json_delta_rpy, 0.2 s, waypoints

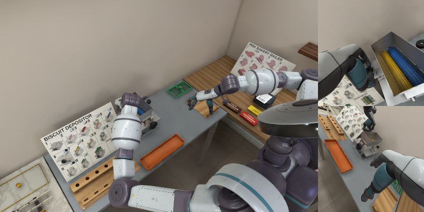R 506 -244 1085, 0 -1 -100, 87 49 0, 112, tips 21 -9 153, 33 121 156, 9 125 155. L 810 118 1030, 0 0 -100, -100 0 0, 12, tips 24 -35 133, 26 -79 135, 9 -56 78. Base. Camera 27 564 2052, 50 -47 -73, -66 -75 4

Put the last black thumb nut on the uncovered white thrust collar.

{"right": {"position": {"x": 0.1, "y": -0.2, "z": -0.2}, "thumb": {"thumb_x": 0.1, "thumb_y": -0.3, "thumb_z": -0.5}, "index": {"index_x": 1.0, "index_y": 5.6, "index_z": -1.9}, "middle": {"middle_x": 0.0, "middle_y": 0.5, "middle_z": 0.0}}, "left": {"position": {"x": 2.6, "y": -2.8, "z": -4.0}, "rotation": {"roll": 0.7, "pitch": 0.0, "yaw": 0.0}, "grip": 0.00, "thumb": {"thumb_x": 0.0, "thumb_y": -3.8, "thumb_z": -1.8}, "index": {"index_x": 0.1, "index_y": 5.4, "index_z": -2.9}, "middle": {"middle_x": 0.0, "middle_y": 0.0, "middle_z": -0.1}}}
